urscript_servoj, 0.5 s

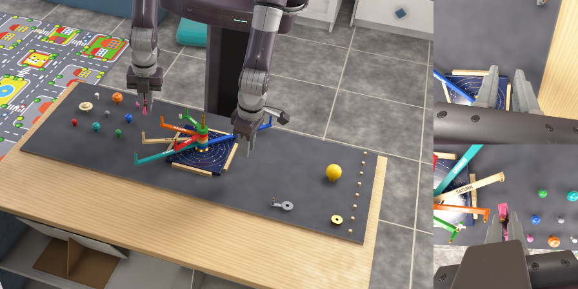R joints -11 40 26 89 -1 26 -3, 463 -112 148, 0 -1 -100, 26 -96 1, 11. L joints 3 47 28 70 1 35 -101, 522 208 136, -1 -1 -100, 99 -14 0, 25. Torso joints 744. Base. Camera 1633 442 1156, -72 -20 -67, -31 95 5
servoj([-0.1948, 0.6938, 0.4551, 1.5484, -0.0217, 0.4459, -0.0526]) # right
rq_move(226) # right
servoj([0.0446, 0.8236, 0.4829, 1.2284, 0.0105, 0.6102, -1.7673]) # left
rq_move(188) # left
set_torso([0.744])
set_base([0.000, 0.000, 0.0000])

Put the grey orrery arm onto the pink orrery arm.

servoj([-0.4449, 0.7689, 0.3539, 1.3887, 0.0041, 0.6294, 0.1826]) # right
rq_move(255) # right
servoj([0.2281, 1.2137, 0.2858, 0.8369, -0.0007, 0.8019, -1.6909]) # left
set_base([0.000, 0.000, 0.0003])
